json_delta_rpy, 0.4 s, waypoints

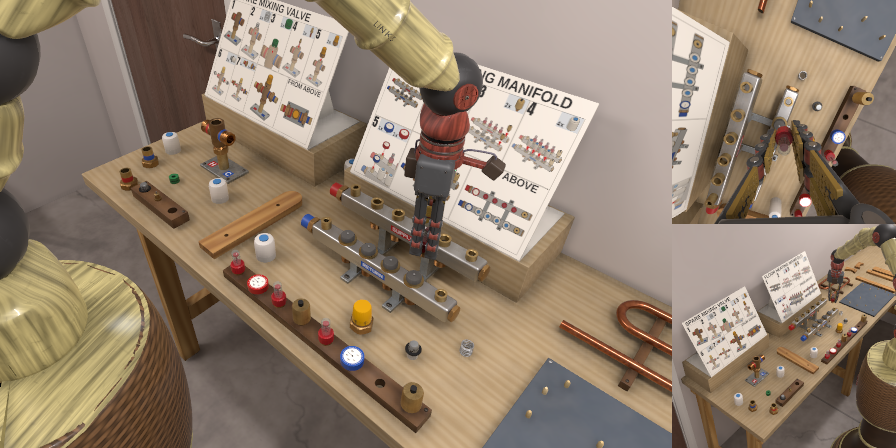R 439 -458 188, -1 0 -100, -100 -4 1, 25. Base. Camera -201 -558 760, 70 29 -65, 38 -92 0

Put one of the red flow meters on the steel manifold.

{"arm": {"position": {"x": 80.4, "y": -3.8, "z": -2.7}, "rotation": {"roll": 0.1, "pitch": -0.4, "yaw": 27.7}, "grip": 0.00}}
